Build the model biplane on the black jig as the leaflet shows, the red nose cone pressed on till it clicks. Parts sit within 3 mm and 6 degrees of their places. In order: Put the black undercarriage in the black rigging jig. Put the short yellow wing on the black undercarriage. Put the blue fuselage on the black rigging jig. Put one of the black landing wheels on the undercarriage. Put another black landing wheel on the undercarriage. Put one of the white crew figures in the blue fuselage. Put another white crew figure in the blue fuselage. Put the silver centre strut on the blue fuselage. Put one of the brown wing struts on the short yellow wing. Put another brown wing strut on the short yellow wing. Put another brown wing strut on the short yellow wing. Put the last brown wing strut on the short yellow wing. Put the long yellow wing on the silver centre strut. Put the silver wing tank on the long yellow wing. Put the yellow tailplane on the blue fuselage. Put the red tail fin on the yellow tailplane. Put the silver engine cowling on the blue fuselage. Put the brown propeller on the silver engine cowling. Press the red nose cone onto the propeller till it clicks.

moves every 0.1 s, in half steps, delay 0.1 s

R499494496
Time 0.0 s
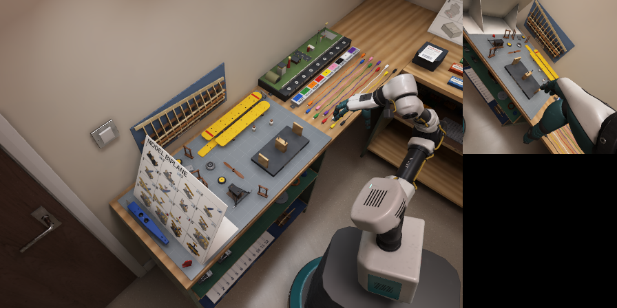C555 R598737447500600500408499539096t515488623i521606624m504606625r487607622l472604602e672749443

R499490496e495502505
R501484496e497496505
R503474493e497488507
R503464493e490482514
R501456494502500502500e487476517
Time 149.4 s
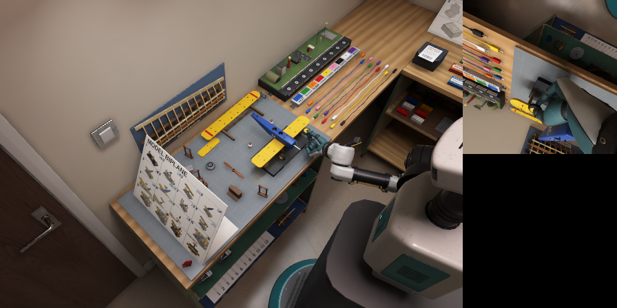C555 R568777465452498588496600500000t515537624i516557625m506545563r490542556l478542551e657752383

R520496486498518521500
R515496495496522525500
R512496500495526529500
R509496502496526531500
R509498502496526531500
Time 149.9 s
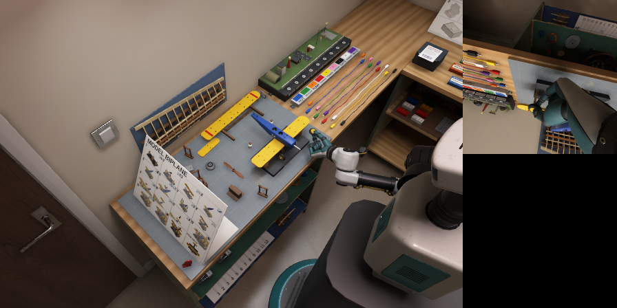C555 R574777464470493595474596499000t515537624i516557625m506545563r490542556l478542551e659751380

R508498501494526532500
R508498501494524532500
R506498499496524533500
R506498499496524533500
R506498499496522533500
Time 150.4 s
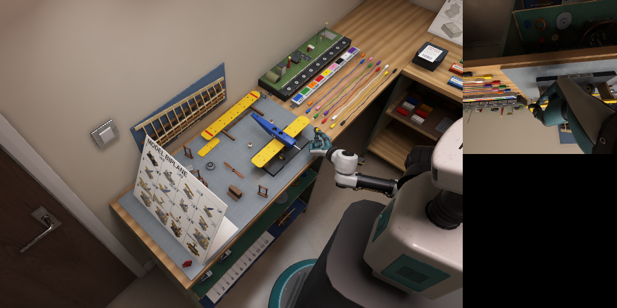C555 R577777465493492599448586503000t515537624i516557625m506545563r490542556l478542551e658752379

R506496499496522533500
R506498497496522533500
R504498497494522536500
R503498495494520536500
R501498496496520535500
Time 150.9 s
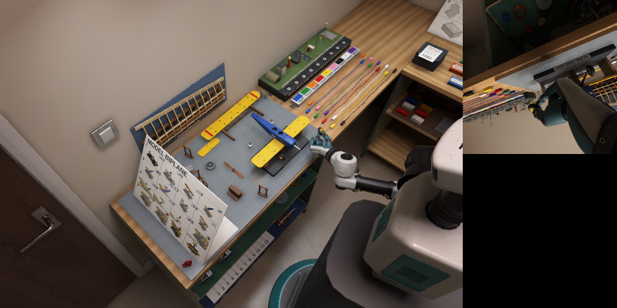C555 R579777464513498599427567511000t515537624i516557625m506545563r490542556l478542551e657753378

R501498496496520535500
R501498496496520535500
R501498496496518535500
R499500496494518536500
R499500494495518538500
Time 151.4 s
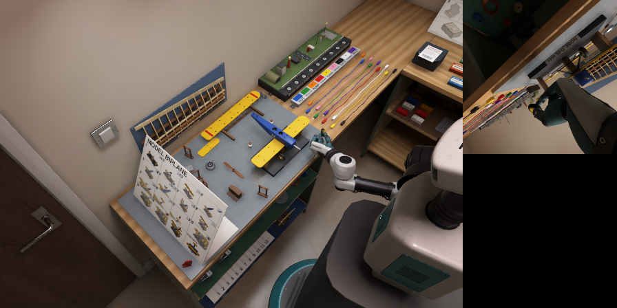C555 R581778463528508596412543522000t515537624i516557625m506545563r490542556l478542551e657754377

R497498494495518538500
R497500494497516537500
R497498494497516537500
R497500494495516538500
R497500494495516538500
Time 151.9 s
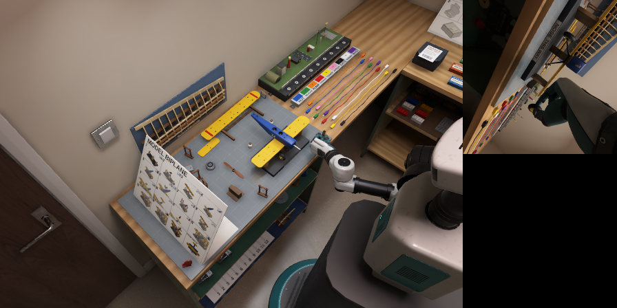C555 R581779462536523590407515533000t515537624i516557625m506545563r490542556l478542551e656754375

R495498495495514538500
R493498495495514538500
R493498495495514538500
R493498495495514538500
R493498493495514538500
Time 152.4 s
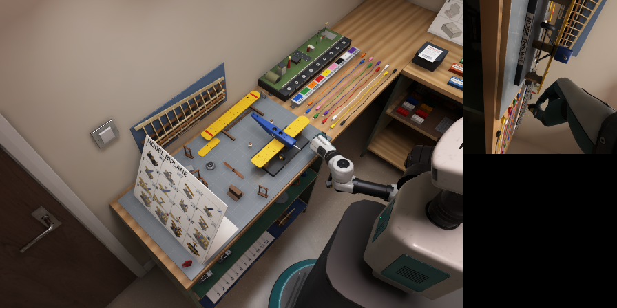C555 R580779461536539584411487544000t515537624i516557625m506545563r490542556l478542551e655755375

R491496496495514538500
R491496496493514538500
R491494496493514538500
R491494496493512538500
R489494498494512536500
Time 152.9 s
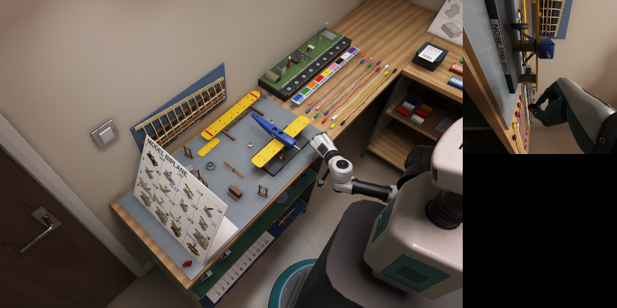C555 R579779460530555578425463555000t515537624i516557625m506545563r490542556l478542551e654755374

R492496499496508523500
hold
hold
hold
R495496497499504514500
R491494498495510529500
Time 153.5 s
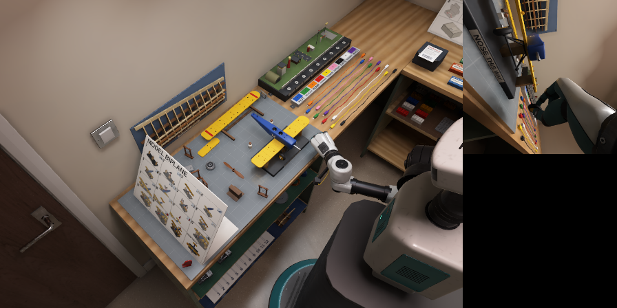C555 R578779460526560576432456559000t515537624i516557625m506545563r490542556l478542551e653756374

R489492498493512538500
R487490498493512538500
R489492498493514538500
R490492500493514540500
R490492500493514538500
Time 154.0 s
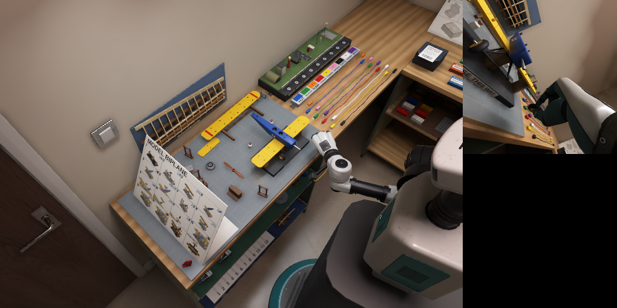C555 R575778459513571569455442568000t515537624i516557625m506545563r490542556l478542551e652756374

R490490500493512538500
R488494500493512538500
R488496500493512538500
R488500502493514538500
R490502502492514536500
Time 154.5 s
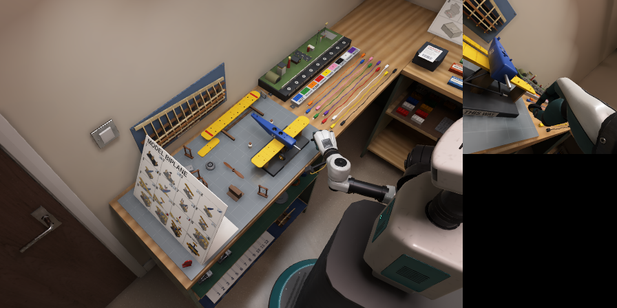C555 R572778459495577564483436575000t515537624i516557625m506545563r490542556l478542551e650757374

R490508502492514536500
R490508502492514536500
R490510502491514538500
R491508504491514538500
R491508504493514538500
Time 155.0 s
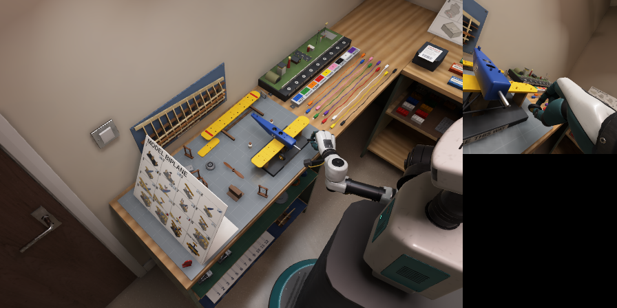C555 R570780460477577560512441580000t515537624i516557625m506545563r490542556l478542551e648758373

R491508504492516536500
R492508503492516536500
R492508503492516536500
R492506503492516536500
R492506503492516536500
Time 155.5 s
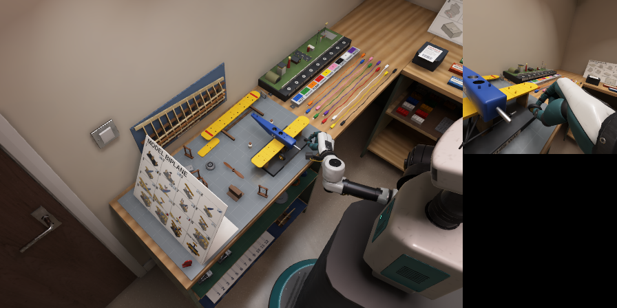C555 R567782461461571559539455580000t515537624i516557625m506545563r490542556l478542551e645760372

R494506503493516538500
R494506503492516536500
R496506503492518536500
R496506503494518536500
R494506503494518534500
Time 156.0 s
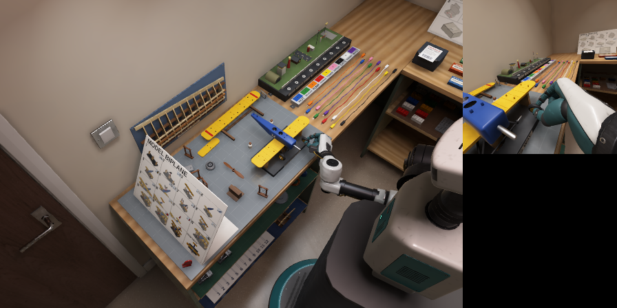C555 R566784462449561561561477575000t515537624i516557625m506545563r490542556l478542551e642761372

R491506506494516532500
R487508506495512527500
R485510507496510521500
R481510506498506513500
R479508506497504507500
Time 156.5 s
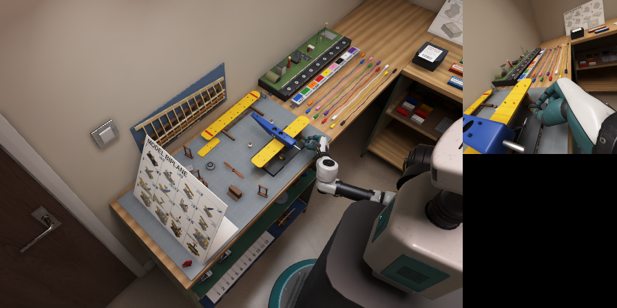C555 R563786464443551564573496568000t515537624i516557625m506545563r490542556l478542551e637762372

R482506503498502502500
R486504503
hold
hold
hold
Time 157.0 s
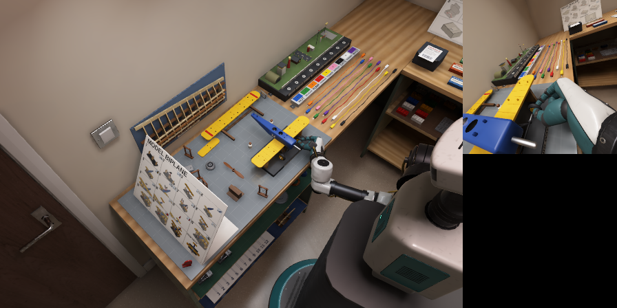C555 R560788465442550565574498567000t515537624i516557625m506545563r490542556l478542551e634763372

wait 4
R496494501500498500500
R494494499
R493494497
R493496493502498500500
R493496493
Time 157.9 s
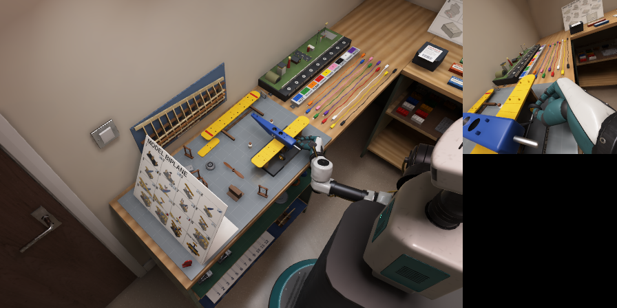C555 R560787465442550564573498568000t515537624i516557625m506545563r490542556l478542551e634763372

R493498493
R493498493
hold
R495498495
R495498495
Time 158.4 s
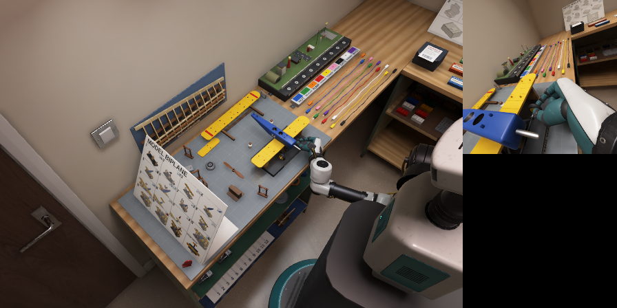C555 R559787463441550564573497569000t515537624i516557625m506545563r490542556l478542551e633763371

hold
hold
hold
R496498499
R495498497
R495496495
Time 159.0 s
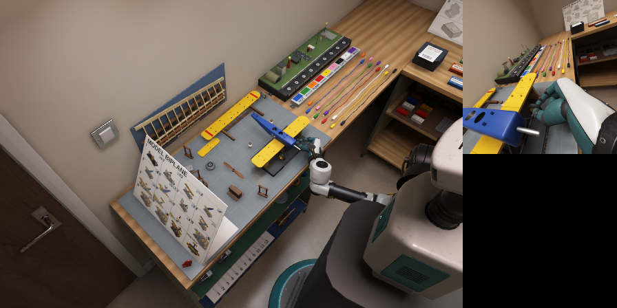C555 R558787463441550564573497569000t515538624i516557625m506545563r490542556l478542551e633763370

hold
R498498498
hold
hold
R500496498t501511496i502488496r500501500
R501496496t501509497i501491497
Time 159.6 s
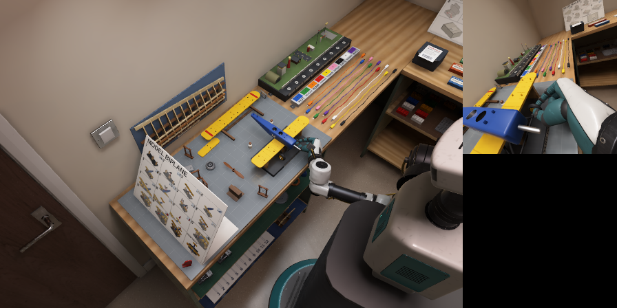C555 R558787462441550564573497569000t515537624i516557625m506545563r490542556l478542551e633763370

R501496496t501507498i501493498
R501496496t501506499i501494498
Rt501505499i501495498m500500501r500500501l501499501
Rt501504499i501496499m500500502
R498496498r500499502l501499502
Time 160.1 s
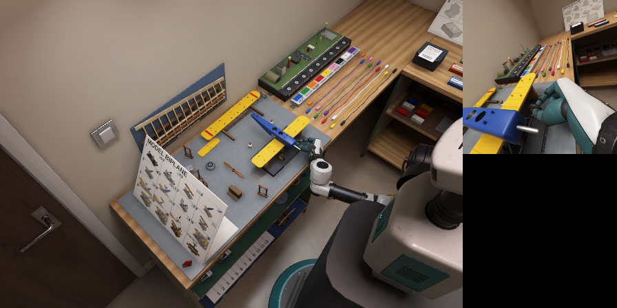C555 R558787462441550564573497569000t515536624i516557625m507545564r490543557l478541552e633763369

Ri500497499m500500503r500499502
Rt500503499r500499502l500499502
Rm500499502r500500502
Rm500499502r500500502l500499502
R498498498t501507498i501493498
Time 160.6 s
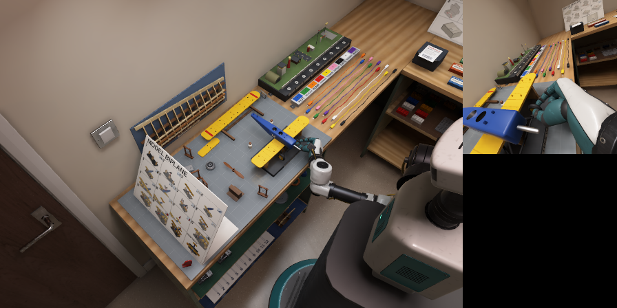C555 R558787462441550564573497569000t515536624i516558625m507544567r490542560l478540554e633763369

R495498497t502513496i502488496m500500499r500500499l501500500
R493498495t502515495i502485495m500501498r500501498l501501498
R493498493t502515495m500500497r500501497
R490498492m500500497l500501498
R490498490i503485494m500501497r500501498l500501498
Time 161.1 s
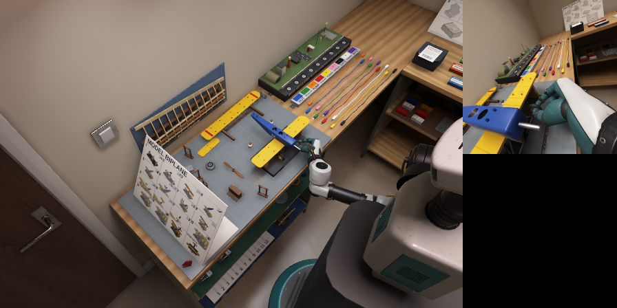C555 R557787461441550564573497569000t515538624i516558625m507544565r490542558l479541553e632763368

R490498492
hold
hold
Rt502510496r499500499
hold
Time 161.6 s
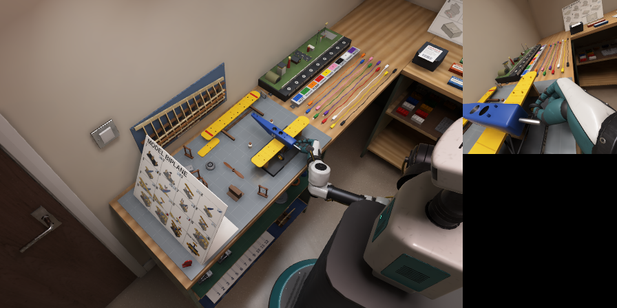C555 R557787460442550564573497568000t515540623i517559626m507545563r490543556l478542551e631764368

hold
R503496506
R508496511
R508496511
hold
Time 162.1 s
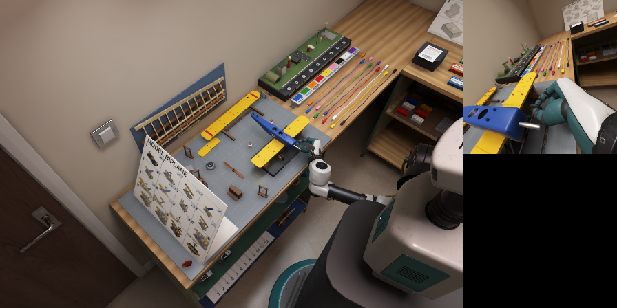C555 R558787462441550564573497569000t515538624i517557625m507545563r489543556l478542551e633763369

Rt502514495
hold
hold
hold
Rt502512496i501487495
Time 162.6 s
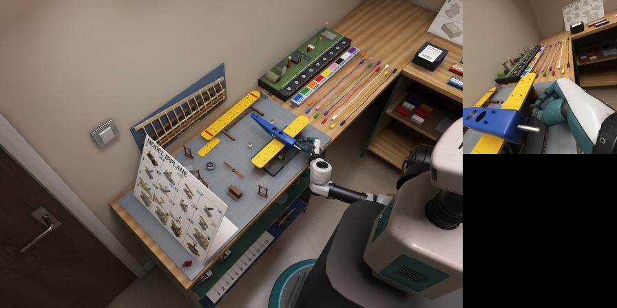C555 R558787462441550564573497569000t515538624i517557625m507545563r489543556l478542551e633763370

R499496496t502509497i501489496
Rt502507498i501491497
R501496496t502506499i501493498
Rt502505499i501494498m500500501r500500501
Rt501505499i500495498m500499502l500499501
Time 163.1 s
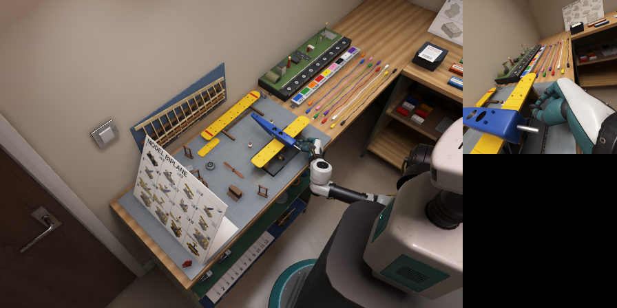C555 R558787462441550564573497569000t516536624i516557625m507545563r489543556l478542551e633763369

Rt501504499r500499502l500499502
Ri500496499m500499503r500499502
Rt500504499r500499502l501500502
Ri500497499m500500502r500500502l501500502
Rm500500502r500500502
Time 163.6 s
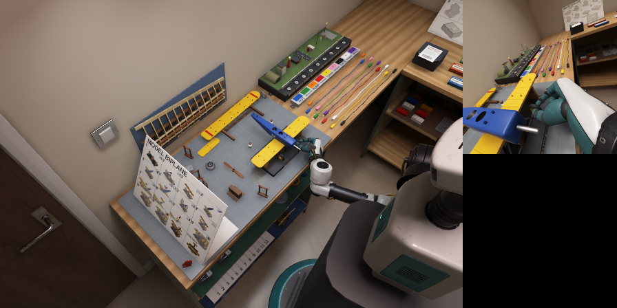C555 R558787462441550564573497569000t516536625i516557625m507544566r490542559l478541554e633763369

R498498498t501508498i501493498
R496498499t501513496i502488496m499500500r500500499
R493498497t502516494i503485494m500501498r500500498l500500498
R493498493m500500497r500501497
R490498490i503484494m500500497l500501498
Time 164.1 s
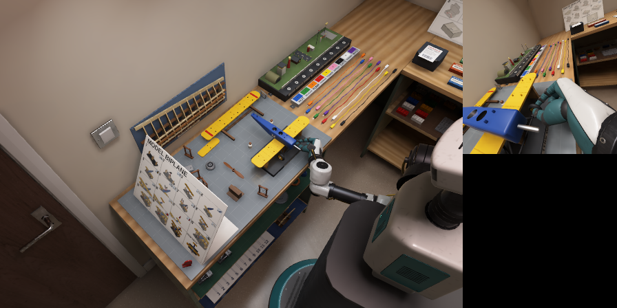C555 R558787461441550564573497569000t516537624i517557625m507544566r490542559l478541553e633763369

R490498490m500500497r500501498l500501498
R490496492m500501498r500501498
hold
Rt501512496
hold
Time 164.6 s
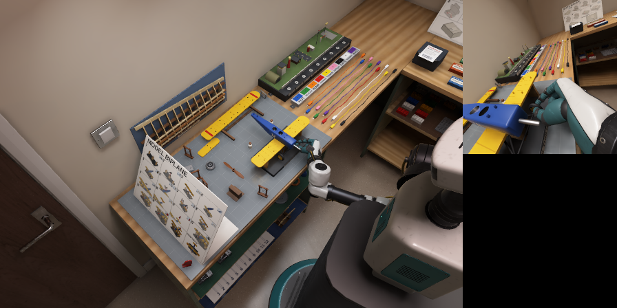C555 R557787460442550564573497568000t516540623i517559626m507545563r490543556l478542551e631764367

hold
hold
R498496498
R500496500
R500496502
